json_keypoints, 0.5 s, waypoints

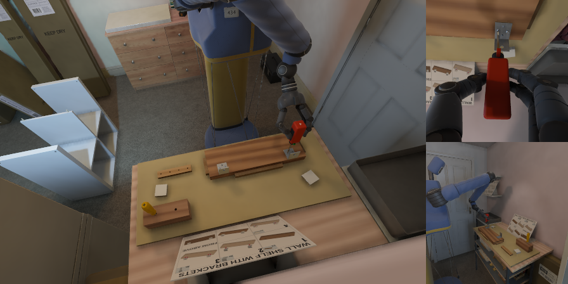R 696 76 215, 71 0 -71, 2 100 2, 35, tips 0 -28 175, 15 29 177, -15 30 177. Camera 1126 -333 914, -57 7 -82, 22 97 -7
{"arm": {"points": [611.1, 76.6, 299.5, 695.2, 48.6, 214.1, 696.6, 103.8, 215.2], "thumb": [0.0, -28.4, 175.1], "index": [15.2, 29.3, 177.2], "middle": [-15.2, 29.6, 177.3]}}

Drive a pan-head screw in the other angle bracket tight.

{"arm": {"points": [611.4, 75.7, 291.0, 695.1, 55.0, 205.2, 696.1, 95.6, 206.0], "thumb": [0.0, -1.0, 164.5], "index": [15.2, 6.3, 169.5], "middle": [-15.2, 7.0, 170.3]}}
